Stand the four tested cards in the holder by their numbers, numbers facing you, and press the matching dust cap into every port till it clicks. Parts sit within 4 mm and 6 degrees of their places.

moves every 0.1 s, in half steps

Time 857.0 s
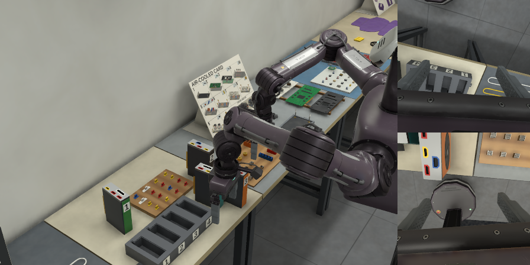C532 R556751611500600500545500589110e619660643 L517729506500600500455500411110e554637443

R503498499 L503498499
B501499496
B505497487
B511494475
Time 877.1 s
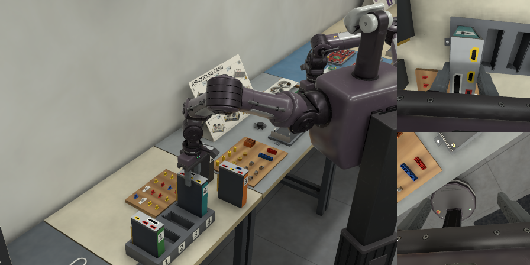C532 R620751691500600500591500542110e690660677 L494764581500600500440500420040e517648526

hold
hold
L501510498501500498500
L500526500
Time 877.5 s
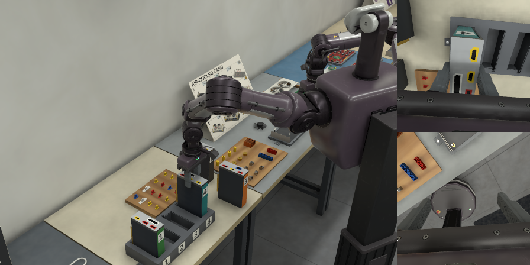C532 R620751691500600500591500542110e690660677 L494766581500600500440500420040e516649526

L501530498
L501522498
L504514498
L505510499500500500514
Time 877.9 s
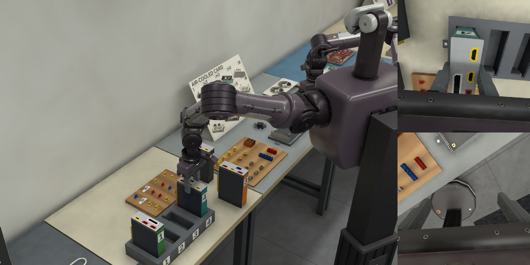C532 R620751691500600500591500542110e690660677 L494772581501600500440500420040e513653527

hold
L503498499
hold
hold
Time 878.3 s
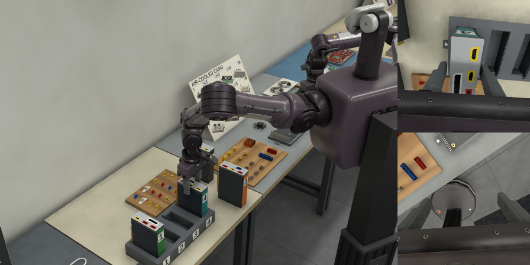C532 R620751691500600500591500542110e690660677 L494772582501600500440500420054e513654528

hold
hold
L504492498
L502486497
L501478498
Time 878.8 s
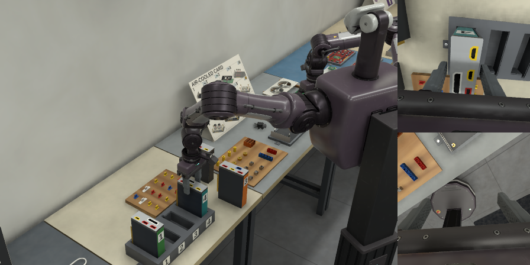C532 R620751691500600500591500542110e690660677 L494771581501600500440500420054e513653527

L503470499499504502506
L503464499499516502500
L504460498500530500500
L507460500501546498500e517468503
